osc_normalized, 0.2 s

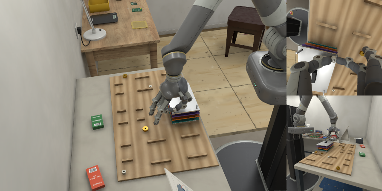R 500 109 96, 0 0 -100, 94 34 0, 11, tips 0 -19 157, 30 95 176, 0 15 159, -30 95 176. Base. Camera 560 1025 966, 6 -76 -65, -100 -2 -7

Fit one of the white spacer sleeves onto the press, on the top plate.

[-0.004, 0.004, -0.021, 0.000, 0.000, 0.000, 1.00, 0.000, 0.000, 0.000, 0.000, 0.000, 0.000, 0.000, 0.000, 0.000, 0.000, 0.000, 0.000, 0.000, 0.000, 0.000]
